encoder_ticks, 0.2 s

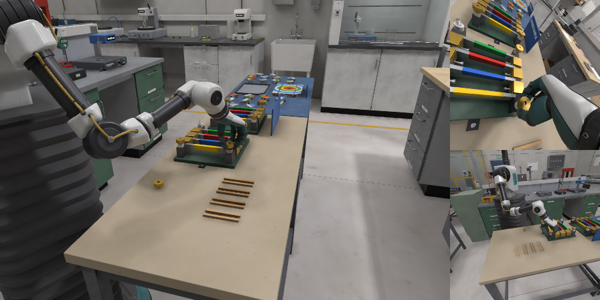R joints 14 23 95 25 -71 -1, 514 -355 935, 0 1 -100, 100 5 0, 23, tips 15 28 124, 21 66 126, 4 67 125, -12 60 122, -27 62 110. Torso joints 459. Base. Camera -177 -1062 1381, 62 66 -43, 72 -69 -1
2202,2312,3134,2327,1235,2039,23,15,28,124,21,66,126,4,67,125,-12,60,122,-27,62,110,459,0,0,2048

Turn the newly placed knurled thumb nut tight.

2209,2217,3122,2057,1204,2306,8,16,39,121,20,57,124,4,61,123,-12,60,122,-27,62,110,459,0,0,2048
